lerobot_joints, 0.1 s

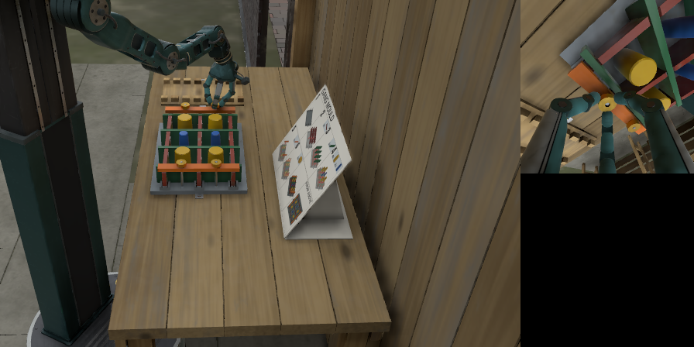R joints -85 45 48 -14 -71 -145, 133 538 110, -16 -19 -97, -60 -76 24, 26, tips 0 -21 154, 18 10 153, -19 11 153. Torso joints 758. Base. Camera 973 -993 1054, -32 75 -58, 90 42 5
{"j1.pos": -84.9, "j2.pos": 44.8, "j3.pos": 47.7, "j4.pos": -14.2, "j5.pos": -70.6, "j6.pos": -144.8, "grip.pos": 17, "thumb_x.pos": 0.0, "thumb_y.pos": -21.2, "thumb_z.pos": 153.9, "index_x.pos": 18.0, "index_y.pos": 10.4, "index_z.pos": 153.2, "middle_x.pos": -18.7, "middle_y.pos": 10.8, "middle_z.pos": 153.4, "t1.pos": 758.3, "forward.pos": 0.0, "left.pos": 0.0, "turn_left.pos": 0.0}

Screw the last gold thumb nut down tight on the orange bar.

{"j1.pos": -85.1, "j2.pos": 45.7, "j3.pos": 45.6, "j4.pos": -19.4, "j5.pos": -74.5, "j6.pos": -128.8, "grip.pos": 8, "thumb_x.pos": 0.0, "thumb_y.pos": -14.2, "thumb_z.pos": 150.9, "index_x.pos": 13.0, "index_y.pos": 7.4, "index_z.pos": 150.2, "middle_x.pos": -12.7, "middle_y.pos": 7.8, "middle_z.pos": 150.4, "t1.pos": 758.2, "forward.pos": 0.0, "left.pos": 0.0, "turn_left.pos": 0.0}
